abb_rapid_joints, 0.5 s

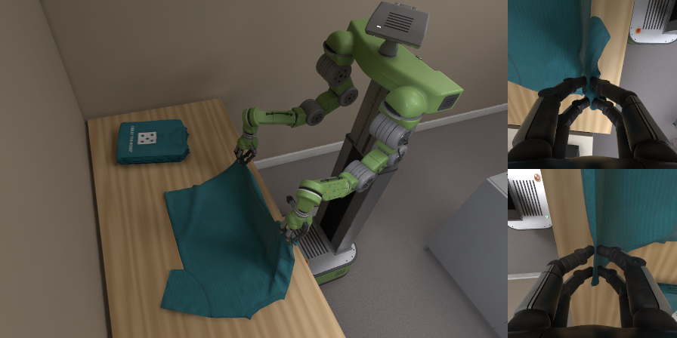R joints -2 -35 85 56 45 -126 47, 463 -181 939, 9 0 -100, 100 0 9, 0, tips 19 -3 147, 18 13 147, -18 12 147, -18 -3 145. L joints 16 -28 88 56 61 -147 43, 463 303 1014, 9 0 -100, -100 1 -9, 0, tips 19 2 146, 18 -14 147, -18 -7 148, -18 6 145. Torso joints 772. Base. Camera 925 829 2100, -31 -60 -74, -92 37 8
T_ROB_R: MoveAbsJ [-2.4,-35.1,85.2,55.9,44.5,-126.0,47.1], vmax, fine, tool0;
T_ROB_R: g_MoveTo 0.3;
T_ROB_R: Set_thumb [18.6,-3.0,147.1];
T_ROB_R: Set_index [18.4,13.4,147.3];
T_ROB_R: Set_middle [-18.4,11.8,147.5];
T_ROB_R: Set_ring [-18.4,-2.8,144.9];
T_ROB_L: MoveAbsJ [16.1,-27.8,88.5,56.5,60.5,-146.8,43.3], vmax, fine, tool0;
T_ROB_L: g_MoveTo 0.0;
T_ROB_L: Set_thumb [18.7,1.9,146.5];
T_ROB_L: Set_index [18.4,-13.7,147.1];
T_ROB_L: Set_middle [-18.4,-6.5,148.4];
T_ROB_L: Set_ring [-18.4,5.9,145.1];
Set_torso [772.0];
Set_base [0.0,0.0,0.0];

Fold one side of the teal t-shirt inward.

T_ROB_R: MoveAbsJ [-2.4,-35.1,85.3,55.9,44.5,-126.0,47.2], vmax, fine, tool0;
T_ROB_R: g_MoveTo 0.0;
T_ROB_R: Set_thumb [18.6,24.5,129.8];
T_ROB_R: Set_index [18.4,-26.1,123.2];
T_ROB_R: Set_middle [-18.4,-26.2,123.1];
T_ROB_R: Set_ring [-18.4,30.1,121.8];
T_ROB_L: MoveAbsJ [16.1,-27.9,88.5,56.4,60.6,-146.8,43.3], vmax, fine, tool0;
T_ROB_L: Set_thumb [18.4,-24.4,129.3];
T_ROB_L: Set_index [18.4,25.2,123.2];
T_ROB_L: Set_middle [-18.4,33.2,119.9];
T_ROB_L: Set_ring [-18.4,-27.4,123.4];
Set_base [-0.1,-0.1,0.0];
